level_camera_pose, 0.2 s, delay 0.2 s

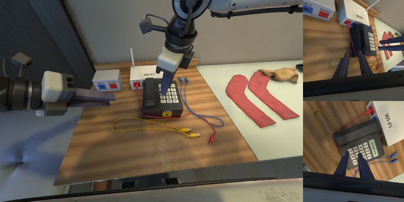R 54 274 294, -6 99 14, 47 -10 88, 29. L -151 278 238, 61 64 47, 71 -71 5, 29. Base. Head -4 50. Camera 422, 0 77 64, 100 0 0
R514568323494599514547490588029 L462569309561564547571429505029 B500500500 E500500

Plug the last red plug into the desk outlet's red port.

R536569305494600504491496600030
